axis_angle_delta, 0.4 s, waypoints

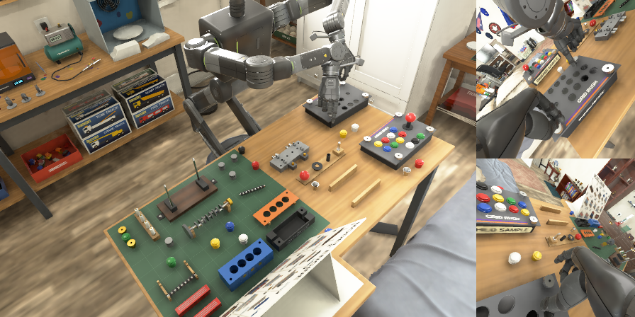R 533 44 875, 0 0 -100, 64 -77 0, 53, tips 15 3 126, 20 95 127, 5 47 99, -10 40 66, -22 39 60. L 415 231 891, 1 -2 -100, -94 35 -2, 0, tips 12 -48 120, 24 -47 125, 6 -55 127, -10 -43 56, -22 -42 50. Base. Camera 1192 -866 1735, -59 40 -70, 63 77 -10

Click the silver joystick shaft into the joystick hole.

right position: 0.0 0.0 0.0; rotation: -0.61 -0.15 -0.78 0.1; gripper: 7.1; thumb: 0.0 -1.4 -0.2; index: -0.5 1.1 -0.3; middle: 0.1 -0.3 -2.4; ring: 0.0 0.0 0.0; little: 0.1 0.0 0.0
left position: 0.0 0.0 0.0; gripper: 0.0; thumb: 0.1 0.4 0.2; index: 0.1 -0.1 0.0; middle: 0.0 0.4 -0.2; ring: 0.0 0.2 0.3; little: 0.1 0.1 0.4
base: 0.0 0.0 0.0
